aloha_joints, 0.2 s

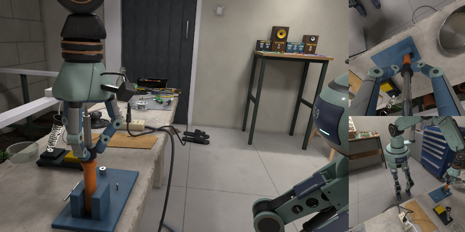R joints -26 53 76 -6 43 -8, 514 268 143, 0 0 -100, 78 62 0, 19, tips 0 -17 146, 16 8 146, -15 10 146. Torso joints 236. Base. Camera 307 618 336, 16 -94 -31, -98 -19 6
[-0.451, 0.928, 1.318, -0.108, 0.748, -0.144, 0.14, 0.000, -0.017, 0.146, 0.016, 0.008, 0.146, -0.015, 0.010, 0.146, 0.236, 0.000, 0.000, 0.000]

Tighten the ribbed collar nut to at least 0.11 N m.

[-0.451, 0.926, 1.318, -0.107, 0.751, 0.340, 0.04, 0.000, 0.008, 0.131, -0.014, -0.008, 0.124, 0.015, -0.009, 0.123, 0.236, 0.000, 0.000, 0.000]
